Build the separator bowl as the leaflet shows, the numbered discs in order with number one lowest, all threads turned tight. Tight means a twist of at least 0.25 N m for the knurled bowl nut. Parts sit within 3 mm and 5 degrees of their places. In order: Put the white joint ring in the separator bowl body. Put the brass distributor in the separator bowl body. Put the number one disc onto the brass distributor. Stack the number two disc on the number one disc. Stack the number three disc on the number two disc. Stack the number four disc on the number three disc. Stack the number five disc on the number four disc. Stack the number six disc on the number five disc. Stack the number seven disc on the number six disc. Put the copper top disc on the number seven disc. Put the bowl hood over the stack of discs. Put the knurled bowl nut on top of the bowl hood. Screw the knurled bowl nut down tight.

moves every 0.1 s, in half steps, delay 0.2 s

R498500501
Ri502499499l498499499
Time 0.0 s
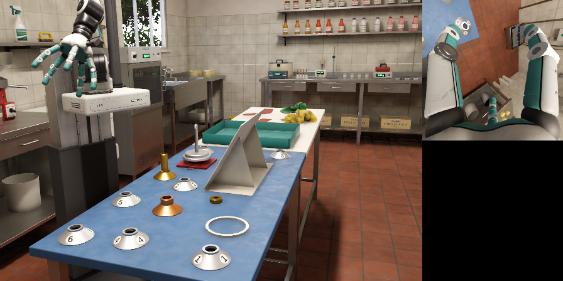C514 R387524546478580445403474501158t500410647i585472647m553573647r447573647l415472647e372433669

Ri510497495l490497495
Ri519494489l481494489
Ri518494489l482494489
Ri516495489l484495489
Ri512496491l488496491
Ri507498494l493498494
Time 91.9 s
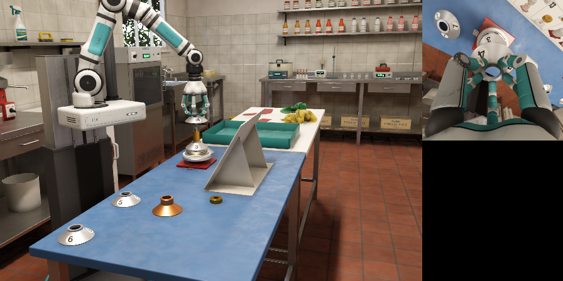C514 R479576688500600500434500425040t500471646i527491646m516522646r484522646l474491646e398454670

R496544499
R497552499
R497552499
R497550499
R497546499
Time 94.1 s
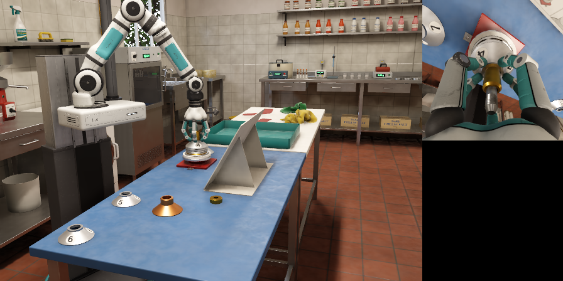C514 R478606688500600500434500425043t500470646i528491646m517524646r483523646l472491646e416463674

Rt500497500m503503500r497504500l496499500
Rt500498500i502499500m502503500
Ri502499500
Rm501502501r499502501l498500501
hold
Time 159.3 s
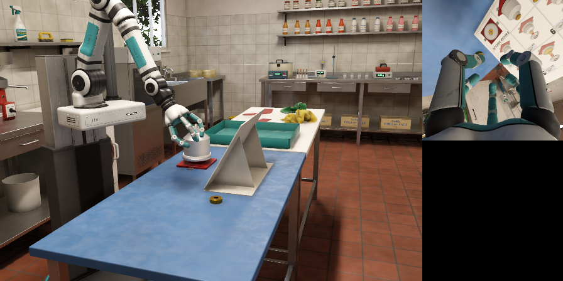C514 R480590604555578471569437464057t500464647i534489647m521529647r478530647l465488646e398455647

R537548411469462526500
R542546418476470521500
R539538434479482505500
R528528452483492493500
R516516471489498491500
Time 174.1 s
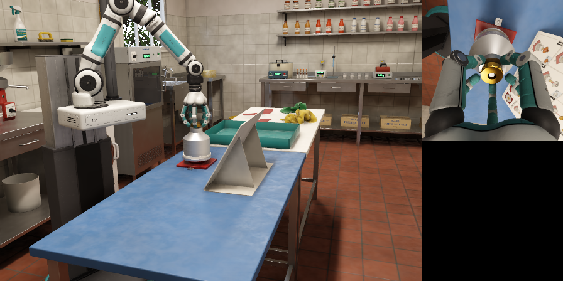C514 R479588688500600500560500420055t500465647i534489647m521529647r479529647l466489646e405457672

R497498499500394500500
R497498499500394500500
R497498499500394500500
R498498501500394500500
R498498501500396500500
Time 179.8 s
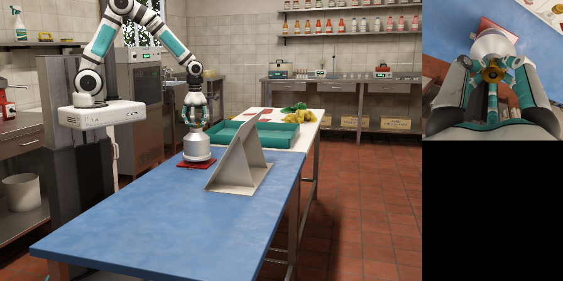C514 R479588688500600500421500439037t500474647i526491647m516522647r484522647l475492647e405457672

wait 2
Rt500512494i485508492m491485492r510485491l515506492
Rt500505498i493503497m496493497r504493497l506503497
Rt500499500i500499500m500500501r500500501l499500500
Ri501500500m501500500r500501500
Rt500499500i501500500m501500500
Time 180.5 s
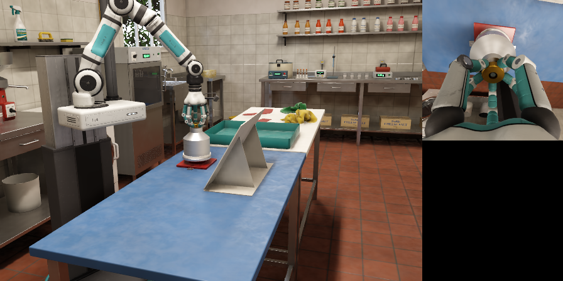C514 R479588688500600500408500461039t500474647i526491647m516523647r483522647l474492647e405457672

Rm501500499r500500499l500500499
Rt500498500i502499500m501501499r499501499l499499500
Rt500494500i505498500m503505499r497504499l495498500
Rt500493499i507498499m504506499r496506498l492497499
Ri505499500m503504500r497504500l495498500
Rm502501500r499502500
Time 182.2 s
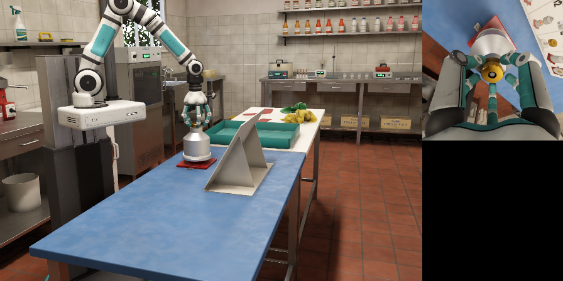C514 R479588688500600500472500404054t500465646i534489647m521529647r479528647l466489647e405457672

R498498501502394499500
R497500499500394500500
R497500499500394500500
R497498499500396500500
R497498499500396500500
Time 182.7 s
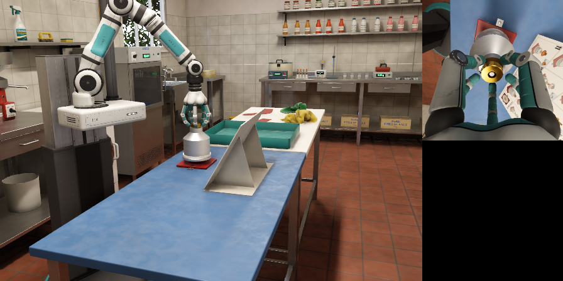C514 R479588688500600500572500431054t500465646i534489647m521529647r479528647l466489647e405457672

R497498499500394500500
R498498501500394500500
R498498501500394500500
R497498499500394500500
R497498499500394500500
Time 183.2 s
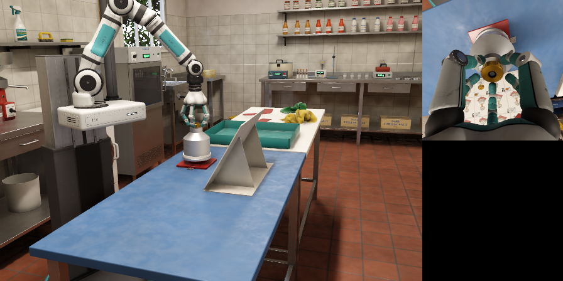C514 R479588688500600500599500512054t500465646i534489647m521529647r479528647l466489647e405457672

R497498499500394500500
R497498499500394500500
R497498499500394500500
R498498501500394500500
R498498501502394499500
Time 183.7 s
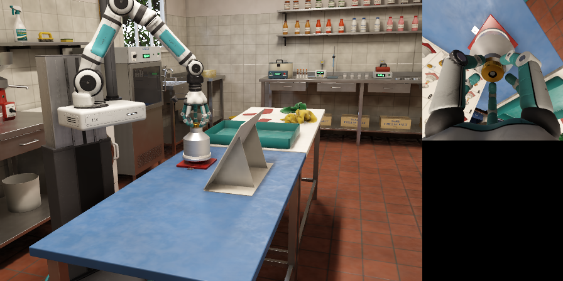C514 R479588688500600500535500594054t500465646i534489647m521529647r479528647l466489647e405457672

R497498499502396499500
R497500499499416498500
R497500499499442498500
R497500499500468500500
hold
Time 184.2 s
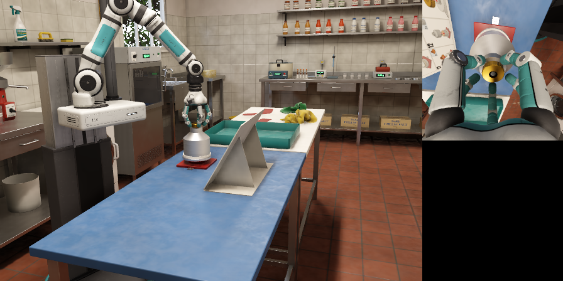C514 R479588688500600500455500589054t500465646i534489647m521529647r479528647l466489647e405457672

hold
Ri498500500m499500500r501499500l501501500
Rt500504500i495501500m497497500r503497500l505502500
Rt500507500i492502500m495494500r505494500l508503500
Rt500510500i490503500m494492500r506492500l510503500
Rt500510500i494502500m494491500r503495500l506502500
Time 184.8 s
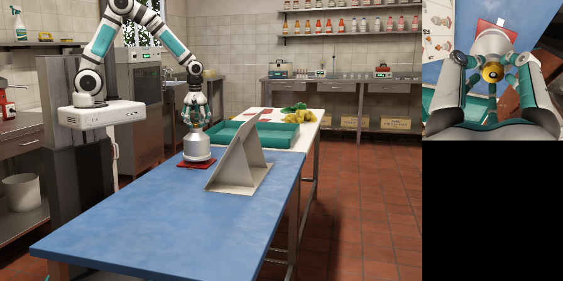C514 R479588688500600500442500582053t500466646i532489647m520528647r480527647l467490647e405457672

Rt500502500i498501499m500500499r503495499l506502499
Rt500503498i493503497m496495497r504495497l506502497
R498500501t500508495i486505493m492489493r508489493l513504493
Rt500511495i483506492m490486492r510487492l516505492
R498498501500516500500t500509496i485505493m492488494r508489494l513504494
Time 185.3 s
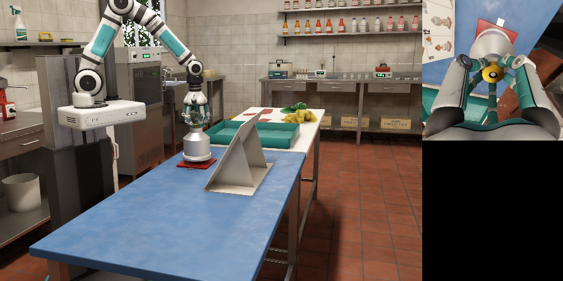C514 R479588688500600500443500582040t500473647i527491647m517524647r484522647l475492647e405457672

R498498501500540500500
R497498499500568500500
R497498499500590500500t500510496i485506493m490488494r508488494l514504494
R498498501500600500500t500511495i482507491m489486492r509486492l516504492
R498496501500604500500t500513494i481508490m488485491r510485491l518504491
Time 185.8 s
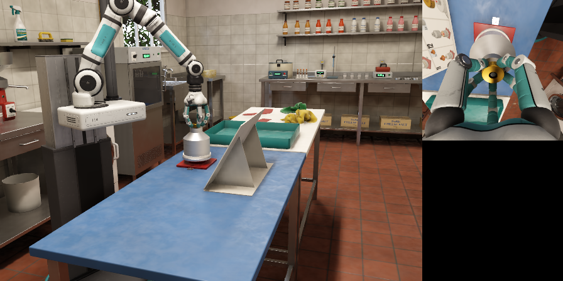C514 R479589688500600500476500597038t500473646i526491647m517523646r485522646l475492647e405457672

R498496501499604498500
R498496501499604498500l518505491
R498496501502606499500
R500496500502606499500
R500496500500604500500
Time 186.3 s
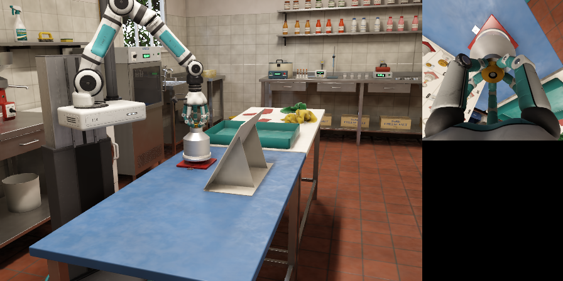C514 R479589688500600499559500581038t500473646i525491647m516522646r484521646l475492647e405457672

R500496500500604500500
R500496500499604498500
R500496500499604498500
R501496502500604500500
R500496500502606499500
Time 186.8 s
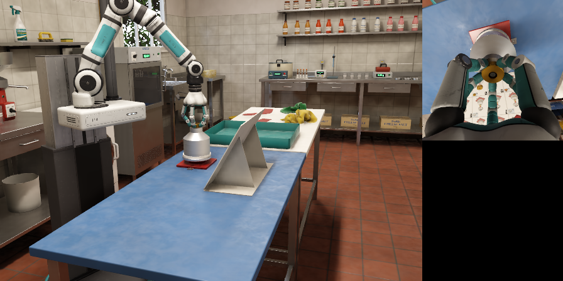C514 R478589688500600500600500497038t500473646i525491647m516522646r484521646l475492647e405457672

R500496500499606498500
R500496500499604498500m490485492r512487492l519504491
R500496500499604498500
R500494500500606500500
R500494500500604500500
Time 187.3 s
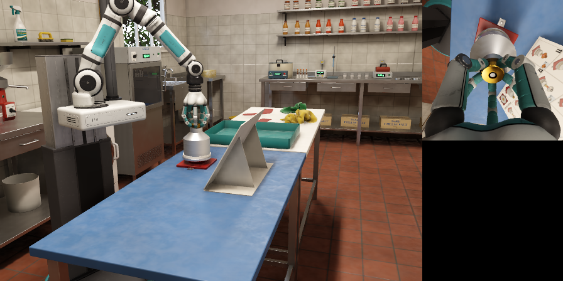C514 R478589688500600500553500415038t500473646i525491647m516523646r484521646l475492647e405457672

R502496499499604498500
R500494500499604498500
R500494500499604498500
R499496498500604500500
R499494498500592500500
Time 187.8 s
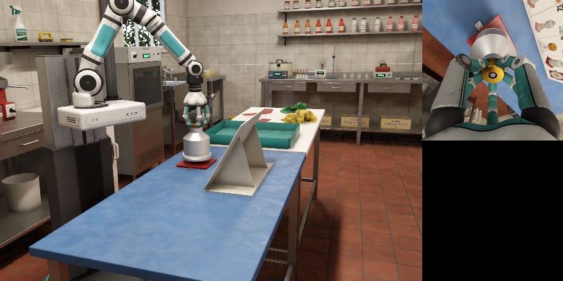C514 R478589688500600500451500413038t500474646i525491647m516523646r484522646l475492647e405457672

R499494498499574498500
R499494498499546498500
R499494498500520500500
R499494498500504500500
hold
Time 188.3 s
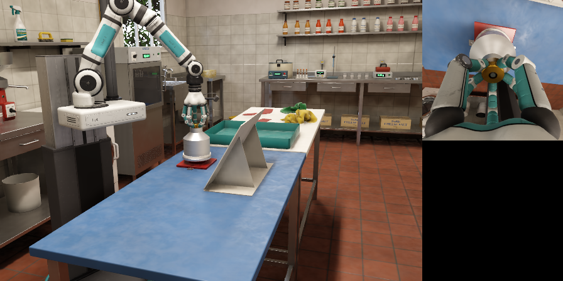C514 R479589688500600500408500461038t500474646i525491647m516523646r484522646l475492647e405457672

Rt500512494i483507491m490485492r511486492l518503491
Rt500506498i491503497m495493497r505493497l509502497
Rt500499500i499500500m500500501r501500500l500500501
Ri501500500m500501500r500501500l499500500
Rm500500499
Rt500499500i501500499m501500499r500500499l500500499
Ri501499499m501501499r500501499l500499499
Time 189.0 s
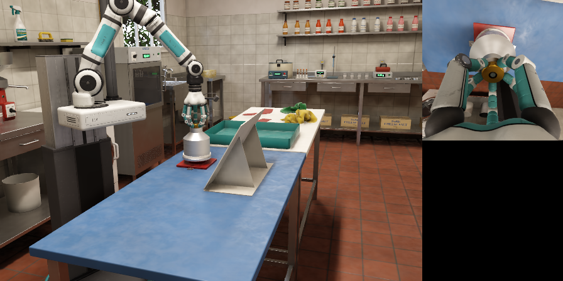C514 R479588688500600500408500461041t500472647i526491647m517524647r483523647l473492648e405457672

Rt500495500i505498500m503504500r497504499l495498499
Rt500494500i506498500m504505500r496505499l493497499
Rm503503500r497504500
Rm501501500l497499500
Rt500499500
Ri501500500
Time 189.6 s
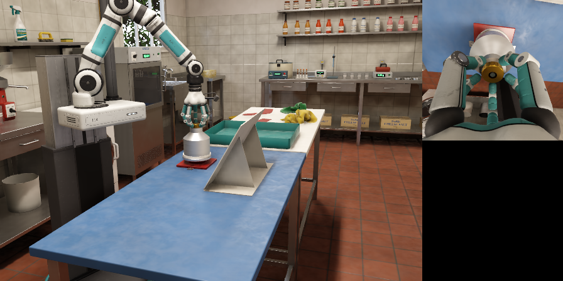C514 R479588688500600500408500461053t500466647i532489647m521528647r480528646l467490646e405457672

R498498501500486500500
R498498501500462500500
R497498499500436500500
R497500499500412500500
R497498499502398499500
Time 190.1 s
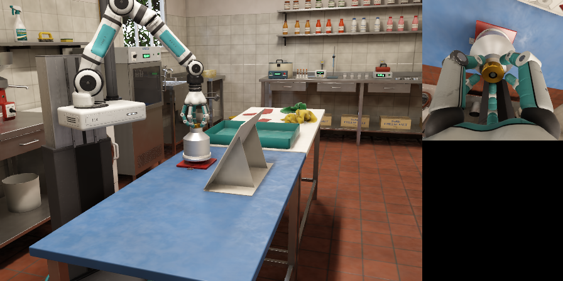C514 R479588688500600500422500438054t500465647i533489647m521528646r479529646l466489646e405457672

R497498499502394499500
R497498499500396500500
R497498499500396500500
R498498501500394500500
R497498499500394500500
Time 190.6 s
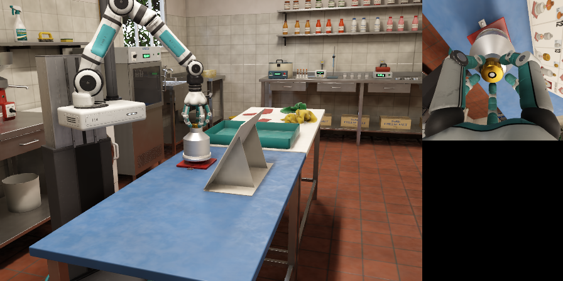C514 R479588688500600500497500400054t500465647i533489647m521528646r479529646l466489646e405457672

R497498499500394500500
R497498499500394500500
R498498501500394500500
R498498501502394499500
R497498499502394499500
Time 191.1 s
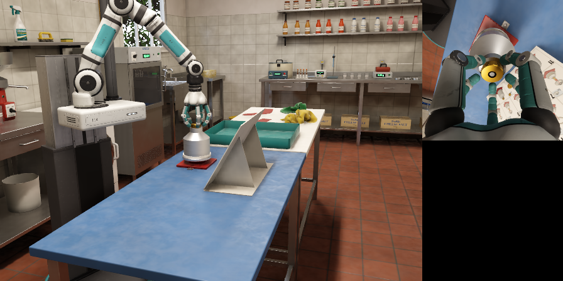C514 R479588688500600500582500442054t500465647i533489647m521528646r479529646l466489646e405457672

R497498499500396500500
R497498499500396500500
R498498501500394500500
R497498499500394500500
R497498499499394498500
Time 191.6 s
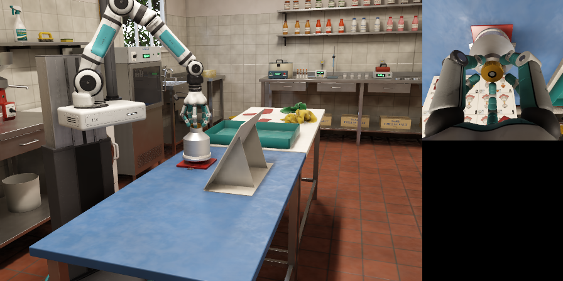C514 R479588688500600500589500545054t500465647i533489647m521528646r479529646l466489646e405457672

R497500499499394498500
R498498501500394500500
R498498501500394500500
R497498499500394500500
R497498499500396500500
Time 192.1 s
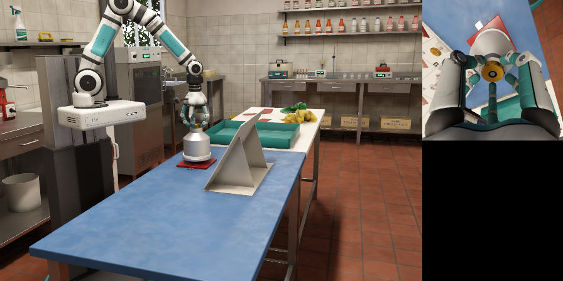C514 R479588688500600500521500598054t500465647i533489647m521528646r479529646l466489646e405457672

R497498499500410500500
R497500499500436500500
R497500499500464500500
hold
hold
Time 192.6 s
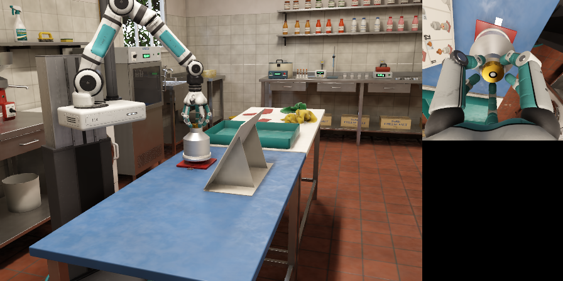C514 R479589688500600500446500584054t500465647i533489647m521528646r479529646l466489646e405457672

hold
Rt500503500i497501500m498497500r502497500l503501500
Rt500507500i493502500m496495500r504495500l506502500
Rt500510500i490503500m494492500r506492500l509503500
Rt500510500i490504500m494491500r506491500l511503500
Rt500503499i495502498m497495498r503496498l505501498
